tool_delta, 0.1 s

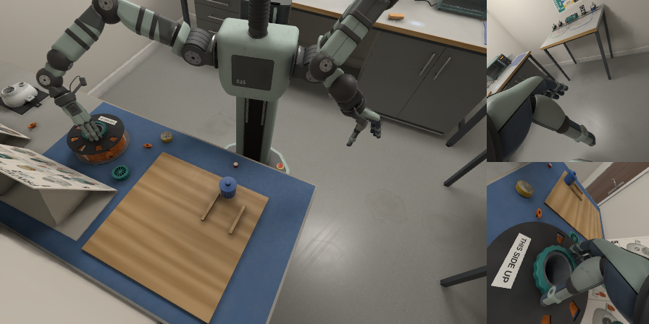R -530 725 643, 0 100 1, 70 1 -71, 80, tips 13 -9 104, 18 85 105, 3 83 105, -11 78 102. L 372 590 505, 11 96 -28, -93 0 -36, 81, tips 13 10 103, 18 -89 104, 3 -89 105, -11 -90 102. Base. Camera 1631, 2 82 57, 100 -2 0

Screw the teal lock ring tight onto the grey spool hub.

R501500498499500501501t500499500i500501500m500501500r500501500 L500500500 B500500500
